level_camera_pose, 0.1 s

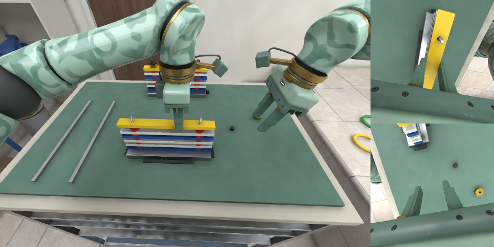R 193 287 286, -27 96 2, 4 -2 100, 41. L -14 284 275, 0 100 -5, -4 -5 -100, 24. Base. Head -4 46. Camera 426, 0 73 69, 100 0 0
R548572321473596502504498600041 L496571319500600495496495400024 B500500500 E500500

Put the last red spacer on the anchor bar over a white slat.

R548572322 L496571319500600495496495400015
